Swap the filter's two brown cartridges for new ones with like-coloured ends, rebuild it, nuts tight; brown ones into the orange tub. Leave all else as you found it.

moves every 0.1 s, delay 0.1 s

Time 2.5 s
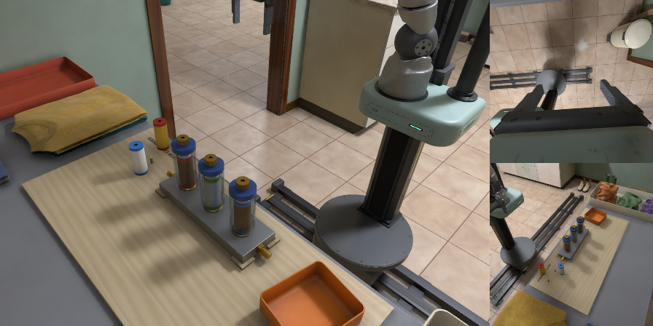C539 R506596517500600500430500571110e594518524

hold
R500497500
R500490500e500491500
R500483500e500482500
R500479500e500478500
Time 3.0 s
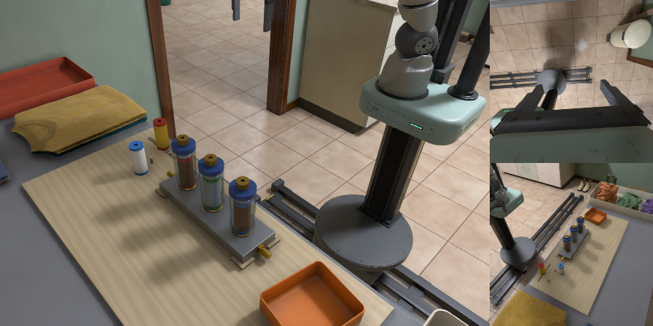C539 R506591517500600500430500571110e594514524

R500480500e500479500
R500484500e499482500
R500492500e499490500
R500499500
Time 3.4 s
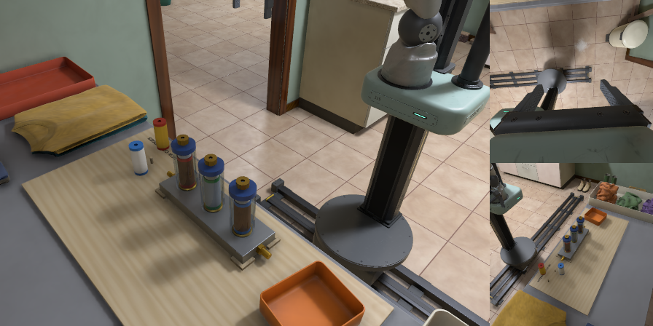C539 R506585517500600500430500571110e594506524

hold
hold
hold
R501502488500504500460
R502504474500508500460
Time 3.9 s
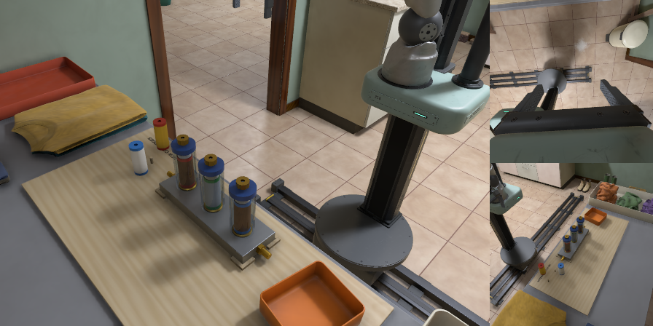C539 R506586517500600500431500572109e594507524

R502507463500512500460
R502508458500516500472
R503508456500517500500
R503508455500518500500
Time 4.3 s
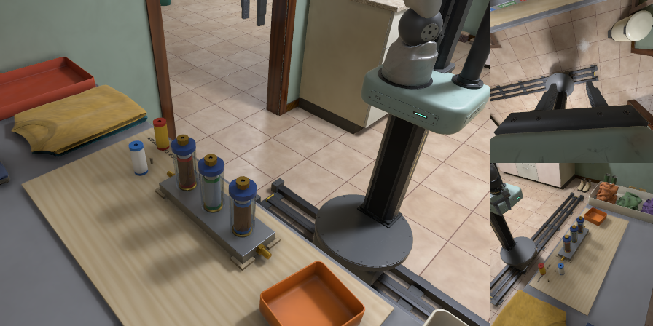C539 R508589498500600500449500586042e593507519

R503508455500518500500
R503508455500517500500
R503508455499517500500
R503508455499518500500
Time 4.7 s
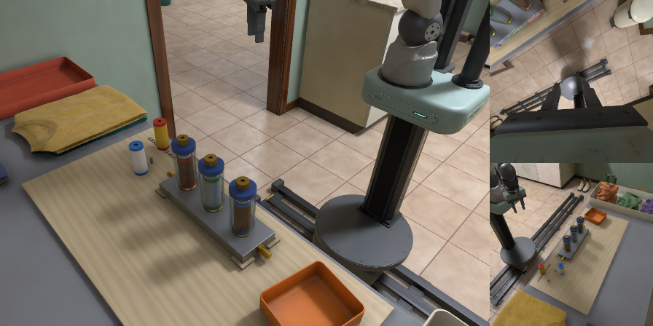C539 R509592481500600500471500596042e590510512

R503508455500518500500
R503509455500518500500
R503509455500517501500
R503508455500517500500
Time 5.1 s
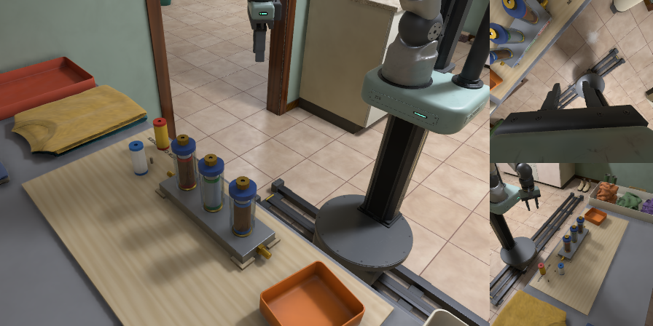C539 R511596461500600500498500600042e586514502

R503508455499518500500
R502509456499518500500
R503508456500517500500
R503508455500517500500
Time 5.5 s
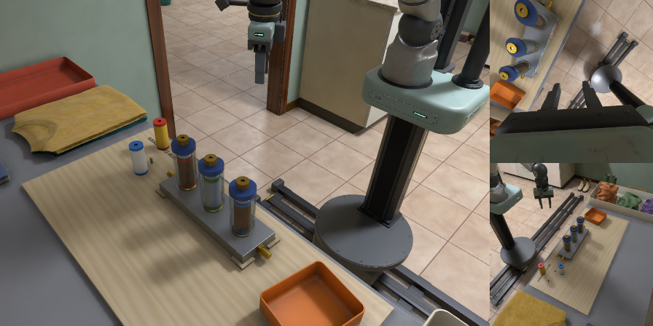C539 R512600441501600500525500597042e582520491

R503509455500518501500
R503509456500518501500
R503508455499517500500
R502508456499517500500
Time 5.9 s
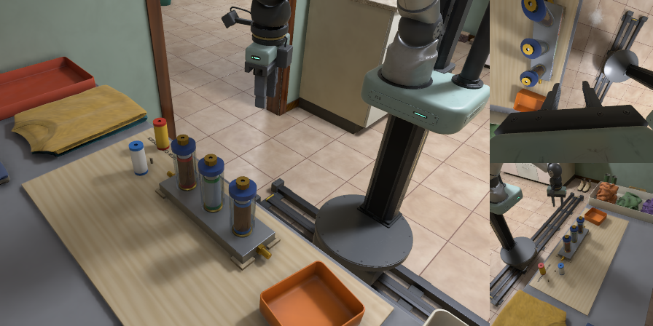C539 R514603421500600500550500587042e580529478

R502508460500514500500
R503507466500510500500
R501504481
hold
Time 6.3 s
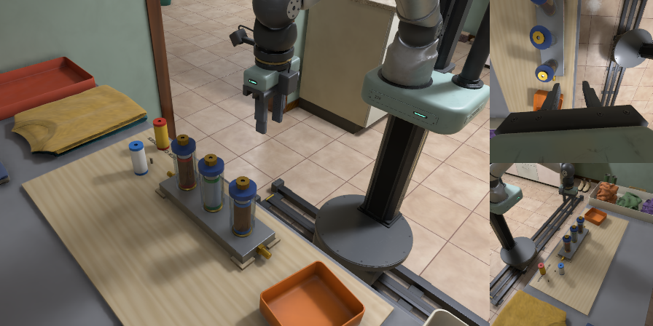C539 R515607405500600500565499576042e578539469

hold
R500500500
R499501499500501500500
R495506495500504500500
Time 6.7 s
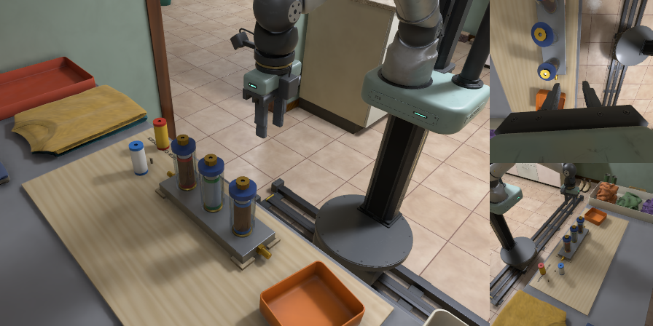C539 R515607405500600500565500576042e578539469

R490512489500507500500
R484518482500511500500
R480521479500514501500
R480525479499516501500
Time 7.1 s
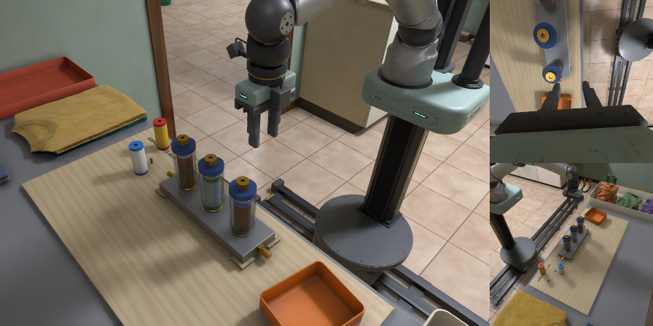C539 R510612399500600500575500567042e572554462

R482527481497516502500
R486528485497516502500
R491527490497516502500
R495523495499513501500
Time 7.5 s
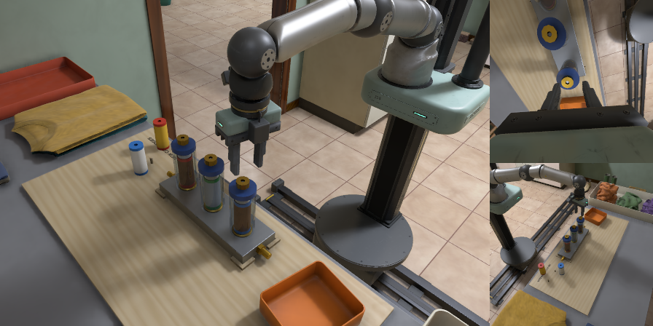C539 R502626391497600497590504544042e567570458

R499515499500509500500
R500510500
hold
hold
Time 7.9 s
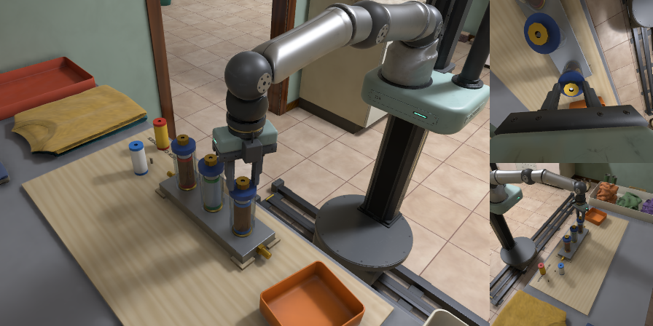C539 R502630391497600497593504536042e567572458

hold
R500500499
R500500499500500500474
R500501499
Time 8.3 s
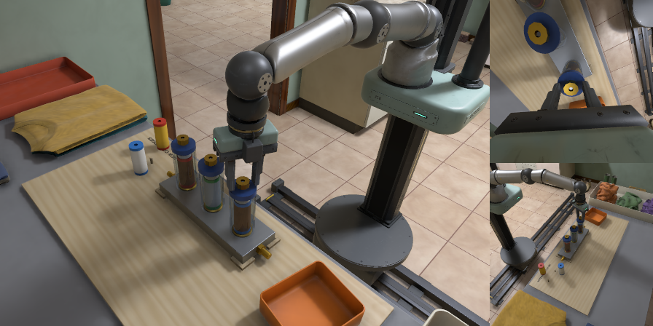C539 R502630391497600497593504536030e566573458

hold
hold
R500501500500496500500
R500500500500477500500
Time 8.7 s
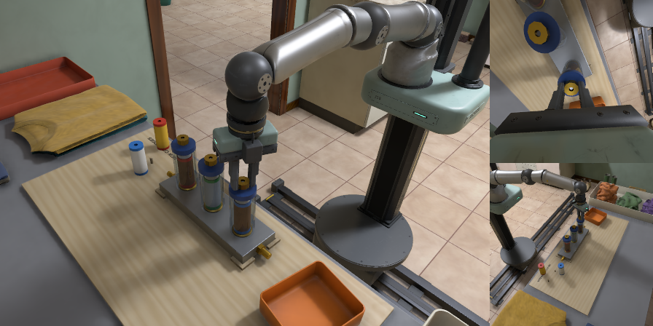C539 R502630391497600497590504543025e566573458

R500500500501457501500
R500500500501448502500
R500500500502446502500
R499500500502446502500
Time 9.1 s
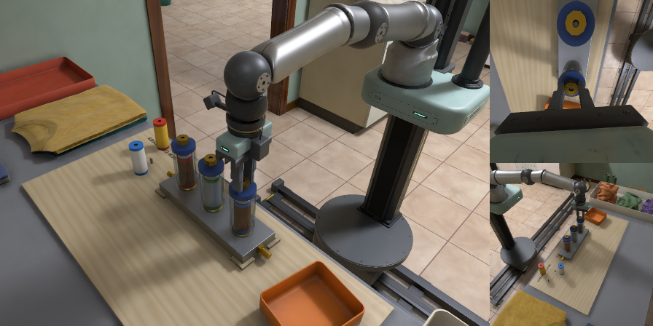C539 R502630391498600497534503594025e565574458

R499500500501446502500
R499500499501445502500
R499500499501446503500
R499500499501446503500
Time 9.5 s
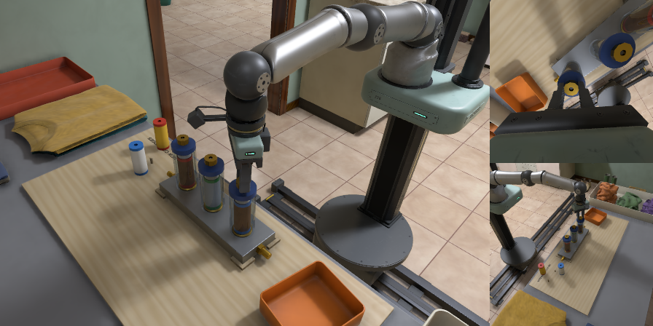C539 R502630391498600497464502593025e565573459

R499500499502446502500
R499500499502446502500
R499500499501445503500
R499500499501445503500
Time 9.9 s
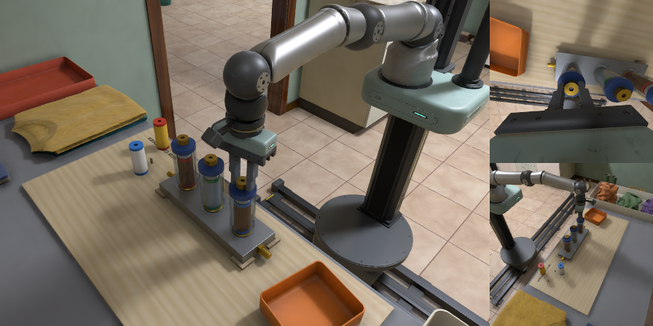C539 R502630391498600497407500537025e564573460

R500500499502446503500
R500500499502446503500
R500500499502445503500
R500500499501445503500
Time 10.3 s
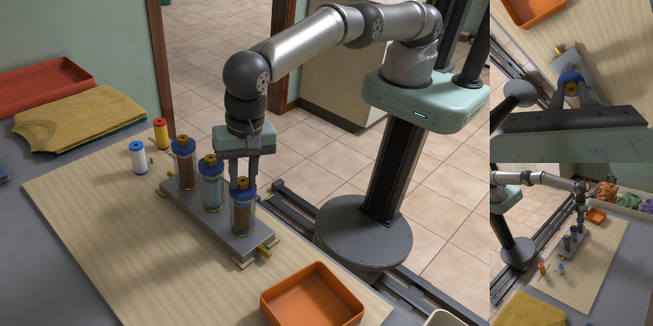C539 R502630391499600497410498456025e563574460

R500500499501446503500
R500500499501446503500
R500500499501445503500
R500500499501445503500
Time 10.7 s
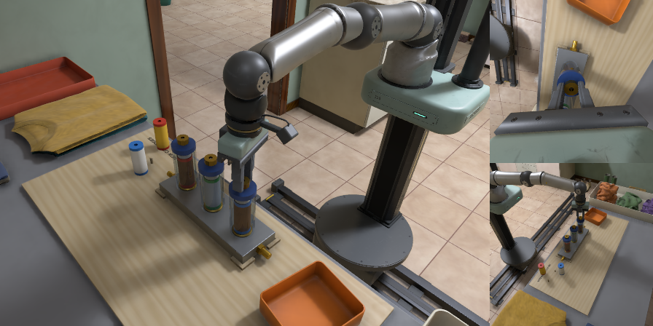C539 R502630391498600497471497404025e563574460

R501500499501446502500
R501500499501446502500
R501500499501449502510
R501500500501468501500
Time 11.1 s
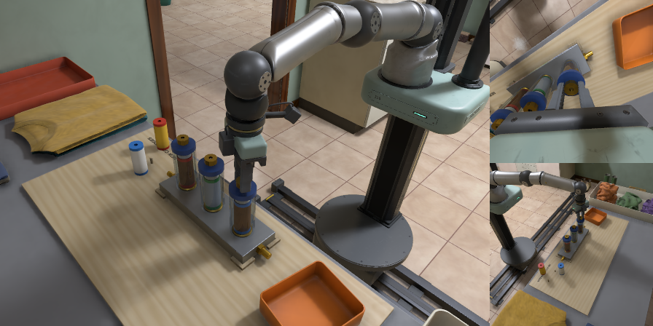C539 R502630391497600497549498413030e563573461

R500500500
hold
R500500500500503500500
R500500500499522500500
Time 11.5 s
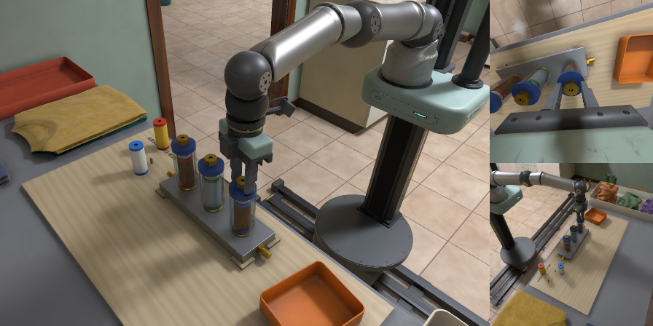C539 R502630391498600497555499417035e563573461

R500500500499542499500
R500500500499551498500
R500500500499553498500
R500500500499553499500
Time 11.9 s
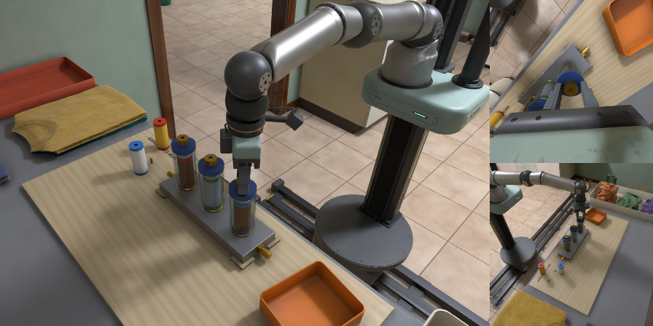C539 R502630391498600497488497401035e563574460

R500500500498553499500
R500501500498553499500
R500500501499553498500
R500500499499553498500
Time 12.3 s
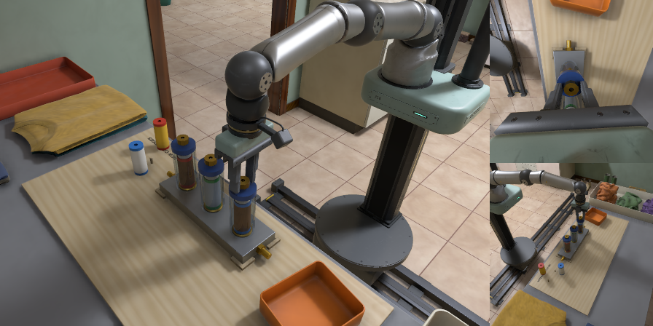C539 R502630391497600497420496440035e564573460

R500500500499553499500
R501500501498553499500
R501499500498552498500
R500500500498553498500
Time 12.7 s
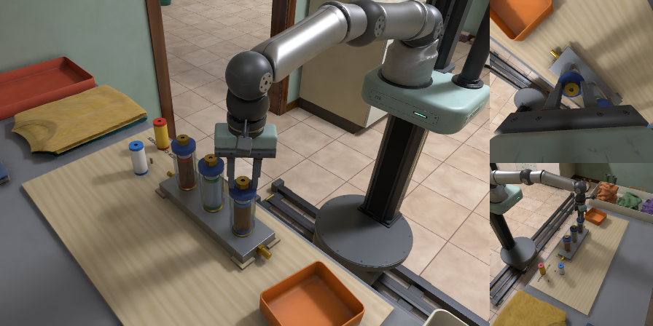C539 R502630391497600497401498516035e564573459

R500501499499553498500
R500499500499553499500
R499501500499553499500
R500500501498552498500
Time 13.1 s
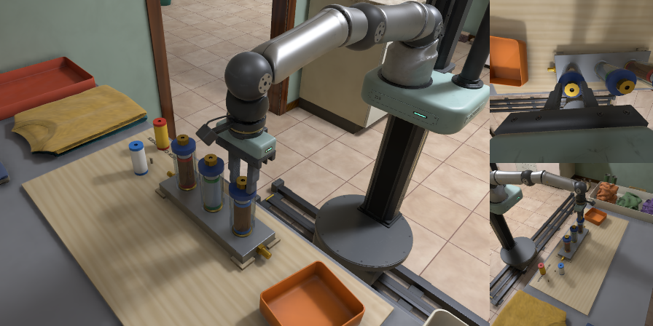C539 R502630390497600498443500582035e565574459

R500500500498552498500
R500500500498553499500
R501500499498553499500
R500499500499553498500
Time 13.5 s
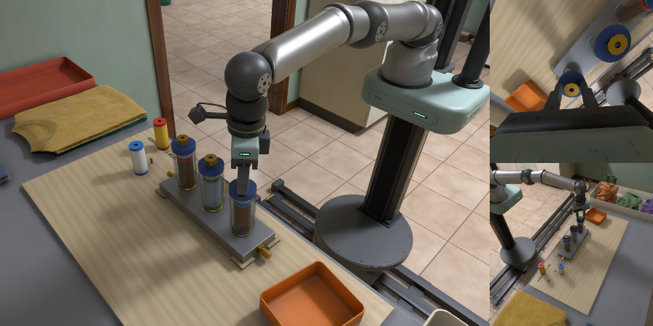C539 R502630390497600497529504596035e566572458

R499500500499553498500
R500501500498553499500
R501499500498552499500
R500500500498552498500
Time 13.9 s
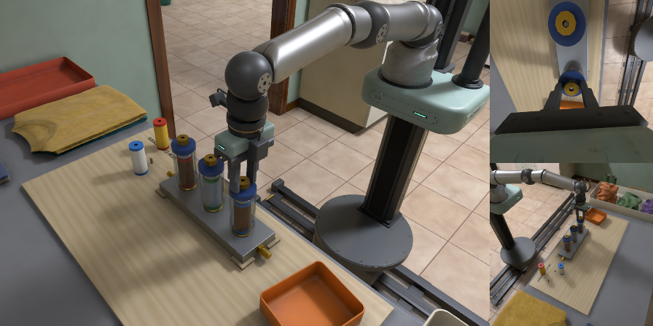C539 R502630391497600497584504554035e566572458

R499501500499553498500
R500499500499553499500
R500500499498549499500
R500501500499530499500
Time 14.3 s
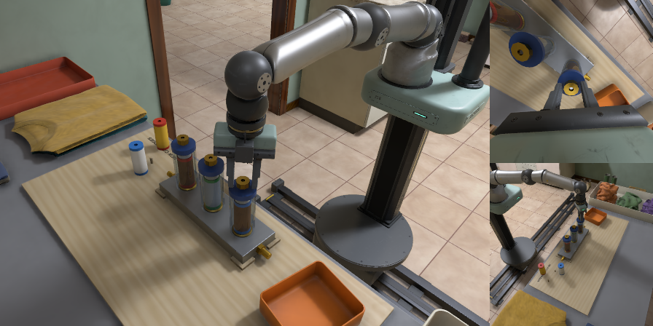C539 R502630390497600497598502479035e567573457

R500500501500511500500
R500500500500502500500
R500499500
hold
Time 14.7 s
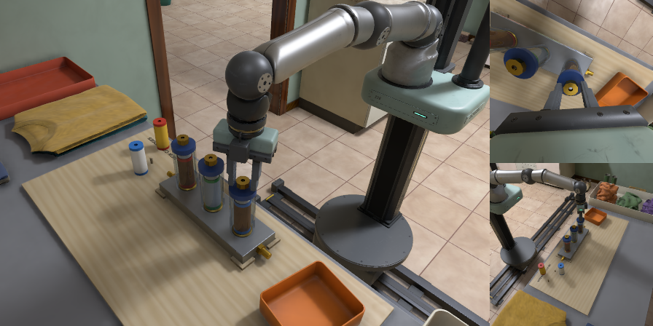C539 R502630390497600497595502470035e567573457

R500500500500500500481
R500500500
hold
hold
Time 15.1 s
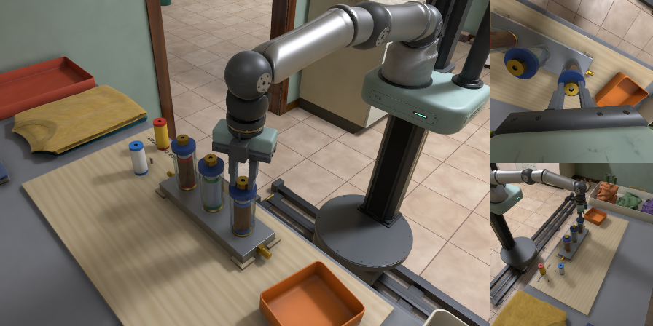C539 R502630391497600497595502470025e567573457

R500500500500496500500
R500500500501477501500
R500500500501458501500
R500500500502449502500
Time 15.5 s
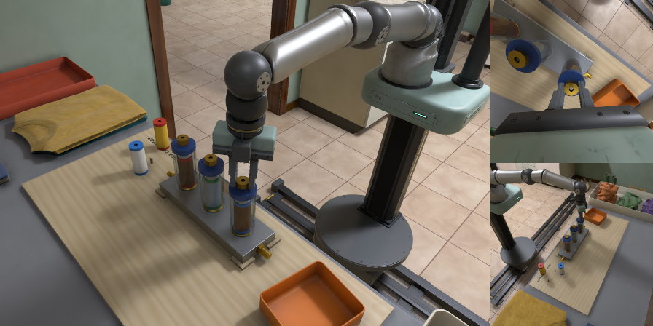C539 R502630391498600496600502503025e566573458

R500500500502447503500
R500500500502447503500
R500500500502447503500
R500500500501447503500
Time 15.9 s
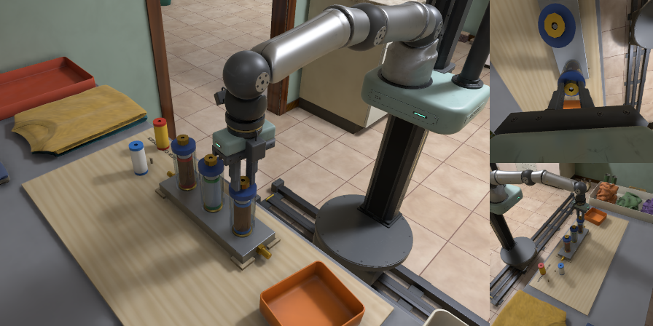C539 R502630391498600497560503580025e565574458

R500500500501447503500
R500500499501447503500
R499500499501447503500
R499500499501447502500
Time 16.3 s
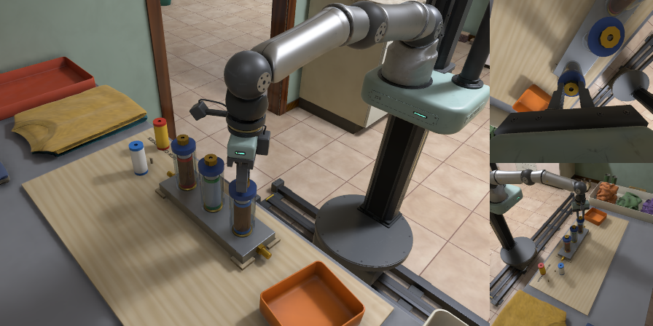C539 R502630391498600497493503600025e565573459

R499500499501447502500
R500500499502447502500
R499500499502447503500
R499500499502447503500
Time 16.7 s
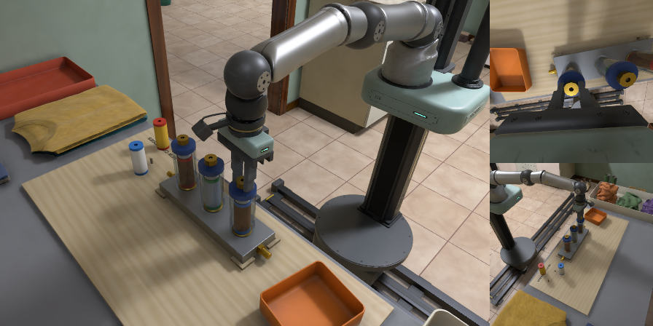C539 R502630391498600497424500565025e565573459

R499500499502447503500
R500501499502447503500
R500501499502447503500
R500501499502447503500
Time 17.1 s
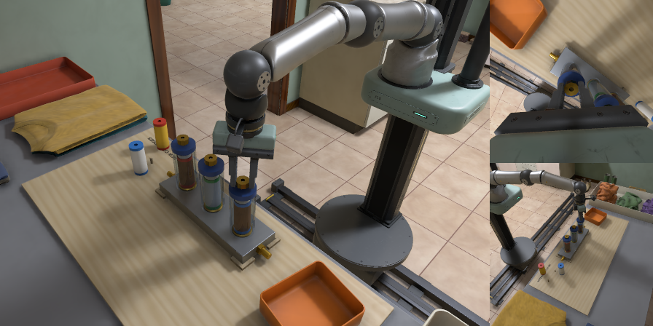C539 R502630391498600497401498490025e564573460

R500501499502447503500
R500501499502447503500
R500501499502447503500
R500501499501447503500
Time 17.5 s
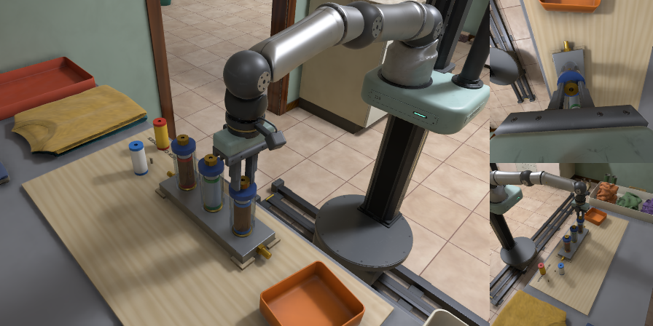C539 R502630391498600497438497422025e563574460

R500501499501447502500
R500501499501447502500
R500501499501448502500
R500501499501447502500
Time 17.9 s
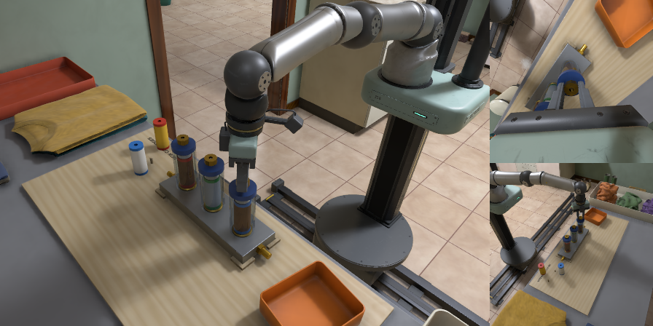C539 R502630391498600497523498403025e563574461

R500501499501450502510
R500501499501470501500
R500500500501490501500
hold
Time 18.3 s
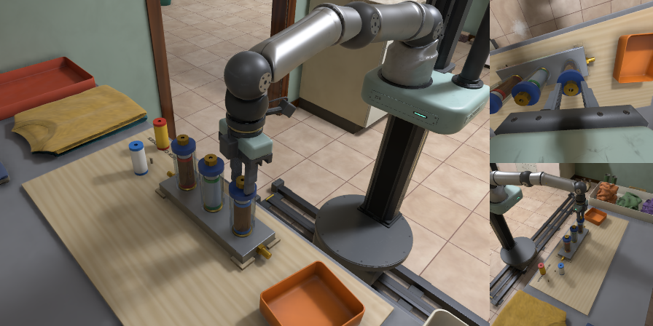C539 R502630390497600497557499418035e563574461

R500499500500504500500
R499500500499522499500
R500501500498542499500
R500500501498551499500
